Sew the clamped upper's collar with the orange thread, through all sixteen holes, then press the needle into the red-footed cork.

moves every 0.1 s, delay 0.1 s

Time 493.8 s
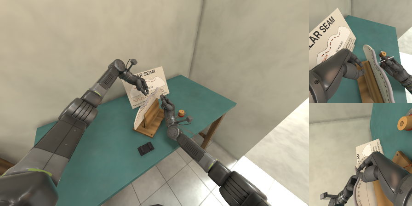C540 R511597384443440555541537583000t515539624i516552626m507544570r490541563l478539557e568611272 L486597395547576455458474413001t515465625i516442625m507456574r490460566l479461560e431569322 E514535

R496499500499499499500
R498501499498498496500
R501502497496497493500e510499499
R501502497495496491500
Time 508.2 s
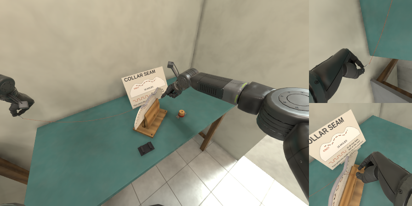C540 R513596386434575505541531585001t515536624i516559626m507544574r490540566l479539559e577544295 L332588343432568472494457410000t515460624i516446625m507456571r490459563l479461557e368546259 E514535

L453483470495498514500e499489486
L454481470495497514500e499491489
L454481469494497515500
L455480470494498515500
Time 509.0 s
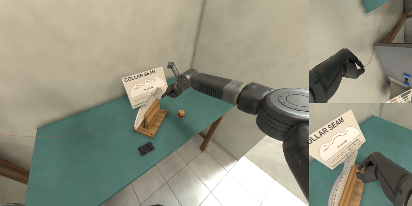C540 R513597386434575505541531585001t515536624i516559626m507544574r490540566l479539559e577544295 L294573319415532459520446418000t515460624i516446625m507456571r490459563l479461557e367538249 E514535

L459476467494498513500
L462477468495498512500
L468479471497498511500t501498500m500500499l500499499
L476483477498498508500
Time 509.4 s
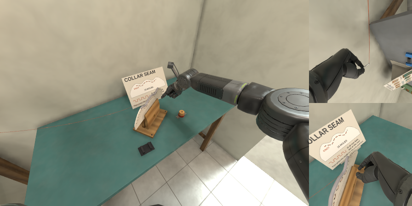C540 R513597386434575505541531585001t515536624i516559626m507544574r490540566l479539559e577544295 L277564306412513454532444424000t515460624i516446625m507456571r490459563l479461557e368536246 E514535

L485488485499499505500
hold
L499497497500500501500
hold
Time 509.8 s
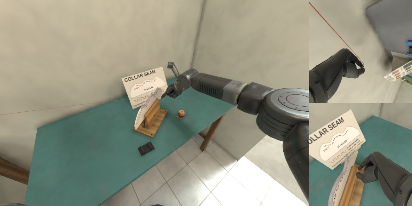C540 R513597386434575505541531585001t515536624i516559626m507544574r490540566l479539559e577544296 L269559300412505452538446425000t515460625i516446625m507456570r490459563l478460556e368535245 E514535

R501499499
hold
hold
L502499500
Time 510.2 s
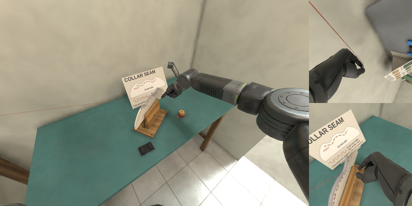C540 R513597386434575505541531585001t515536624i516559626m507544574r490540566l479539559e577544295 L269559300412505452538446425000t515460625i516446625m507456570r490459563l478460556e368535245 E514535

L502499501
hold
hold
hold
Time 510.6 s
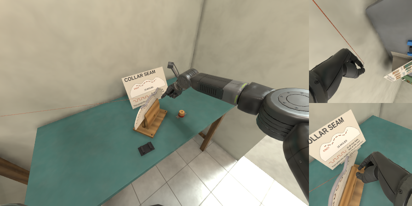C540 R513597386434575505541531585001t515536624i516559626m507544574r490540566l479539559e577544295 L269559300412505452538446425000t515460625i516446625m507456570r490459563l478460556e368535246 E514535

hold
hold
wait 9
L510501506502499498500
L520504513505497495500
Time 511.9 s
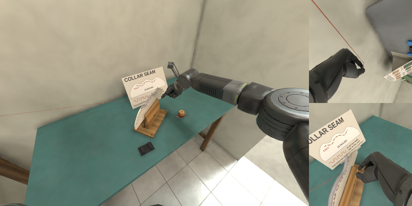C540 R513597386434575505541531585001t515536624i516559626m507544574r490540566l479539559e577544295 L270559300413505452538446425000t515460625i516446625m507456570r490459563l478460556e368535246 E514535

L531508523508496491500
L539511527509495489500
L545513531510495487500
L547513530510495487500
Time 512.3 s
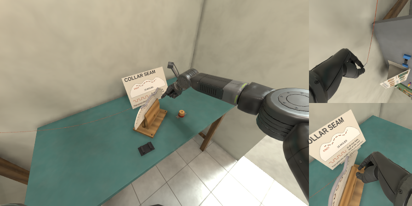C540 R513597386434575505541531585001t515536624i516559626m507544574r490540566l479539559e577544295 L282564309417521448536449422000t515460625i516446625m507456570r490459563l478460556e368536248 E514535

L547514530510495486500
L548514530510495486500
L548514530511495486500
L548513529510495486500
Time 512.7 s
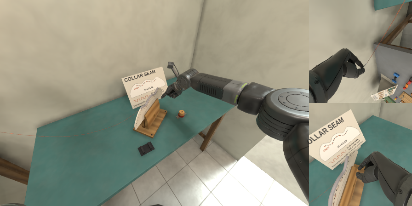C540 R513597386434575505541531585001t515536624i516559626m507544574r490540566l479539559e577544295 L301571322427543448532454417000t515460625i516446625m507456570r490459563l478460556e367541254 E514535

L548513528510495486500
L548513528510496485500
L548512528510495485500
L548511528509495485500
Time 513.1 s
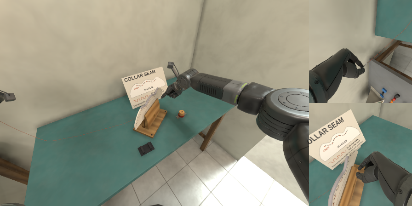C540 R513597386434575505541531585001t515536624i516559626m507544574r490540566l479539559e577544295 L321577334441564451528460413000t515460625i516446625m507456570r490459563l478460556e368546260 E514535

L548512527508495485500
L549511527508495485500
L549511527508494485500
L549510527507494484500
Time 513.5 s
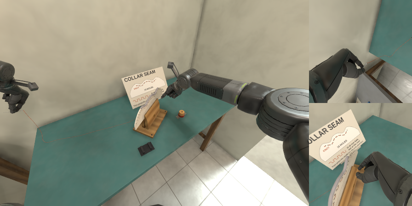C540 R513597386434575504541532585001t515536624i516559626m507544574r490540566l479539559e577544295 L341583346459580456527464410000t515460625i516446625m507456570r490459563l478460556e370551269 E514535

L548510526506494484500
L549510526506494484500
L550510525506494483500
L550508525505494483500e512510522
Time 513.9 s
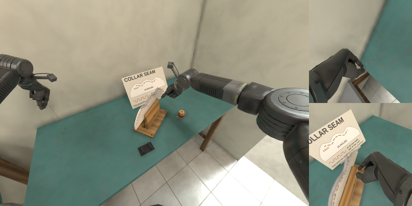C540 R513597386434575504541531585001t515536624i516559626m507544574r490540566l479539559e577544295 L361588357481590461527466410000t515460625i516446625m507456570r490459563l478460556e374557278 E514535

L550508524504493482500
L551507524503493482500t500497499
L551507522503493481500
L549506521503494481500
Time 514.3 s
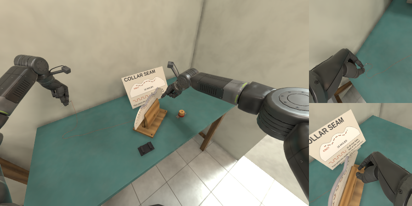C540 R512596386434575505541531585001t515536624i516559626m507544574r490540566l479539559e577544295 L382592367508593465526464411000t515460624i516446625m507456570r490459563l478460556e379561287 E514535

L547506519502494481500
L545506518501494481500
L544505517501493481500
L543505516500493480500
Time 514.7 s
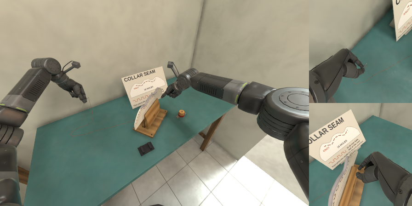C540 R512596386434575505541531585001t515536624i516559626m507544574r490540566l479539559e577544295 L401594375535588468524459412000t515460624i516446625m507456570r490459563l478460556e384566294 E514535

L542504515500494480500
L540504514499495480500
L539502514499495481500e513509510
L538502513499495481500e513511509
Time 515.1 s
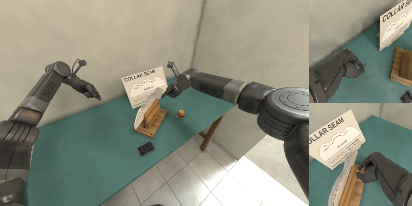C540 R512596386434575505541531585001t515536624i516559626m507544574r490540566l479539559e577544295 L418596382560575471519452414000t515460624i516446625m507456570r490459563l478460556e390571298 E514535

L537502512499495481500e513513508
L537502510498495480500
L536501510498495480500
L535501510498495480500
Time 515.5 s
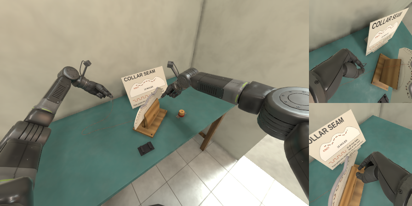C541 R512596385434575504541531585001t515536624i516559626m507544574r490540566l479539559e577543295 L434596387579555475511446417000t515460624i516446625m507456570r490459563l478460556e395576302 E514535

L534502509498496480500
L534502508498496480500
L533501507498496480500
L532501507498496481500
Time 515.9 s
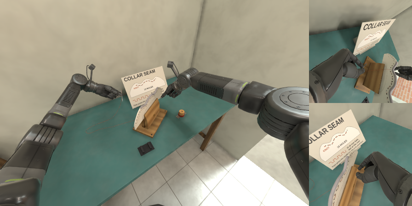C541 R512596385434575505541531585001t515536624i516559626m507544574r490540566l479539559e577543295 L448597391593531478500442418000t515460624i516446625m507456570r490459563l478460556e401582304 E514535

L531501506498496481500
L531501505498496480500
L530501505497496480500
L529500504497496480500
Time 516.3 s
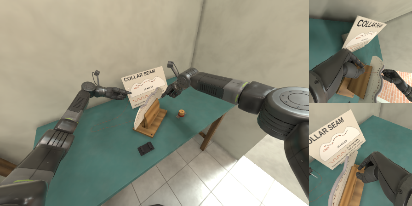C541 R512596385434575505541531585001t515536624i516559626m507544574r490540566l479539559e577543295 L460597395598504483488441420000t515460624i516446625m507456570r490459563l478460556e408590304 E514535

L529500503498496480500
L528500503498496480500
L527500502498496481500
L527500502497495481500
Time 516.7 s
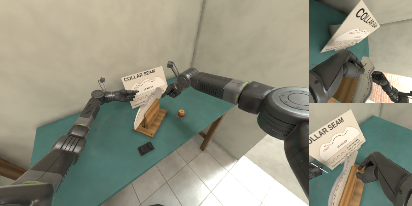C541 R512596385434575505541531585001t515536624i516559626m507544574r490540566l479539559e577543295 L471596397596476488476443421000t515460624i516446625m507456570r490459563l478460556e417598304 E514535

L526500501497495481500
L525500500497495481500
L522499499497496482500
L519499499497496485500
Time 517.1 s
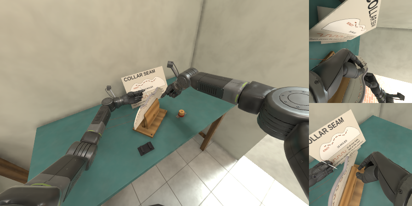C541 R512596385434575504541532585001t515536624i516559626m507544574r490540566l479539559e576543295 L480596398587452496467447422000t515460624i516446625m507456570r490459563l478460556e427606301 E514535

L515499499498497489500
L511499498498498492500
L506498498499499495500
hold
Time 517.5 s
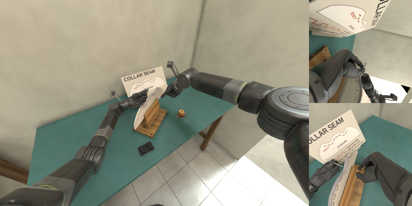C541 R512596385434575504541532585001t515536624i516559626m507544574r490540566l479539559e576543295 L485595398579439501462450422000t515460624i516446625m507456570r490459563l478460556e434611299 E514535

hold
hold
hold
hold
L501498498
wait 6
L501498498
hold
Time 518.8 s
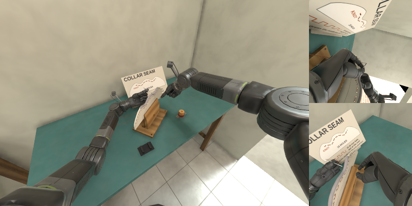C541 R512596385434575504541532585001t515536624i516559626m507544574r490540566l479539559e576543295 L486595398579438501462450422000t515460624i516446625m507456570r490459563l478460556e435611299 E514535

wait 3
L503500498
L505500498499501499500
L507501497499502498500
L506500497499502498500
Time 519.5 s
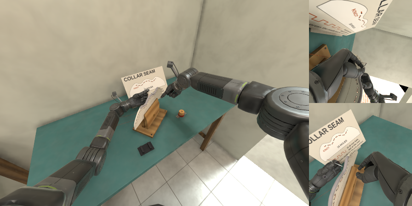C541 R512596385434575505541531585001t515536624i516559626m507544574r490540566l479539559e576543295 L487596398578438501461450423000t515460624i516446625m507456570r490459563l478460556e435612299 E514535

L505500497
L504499497
L505499496
L504500496
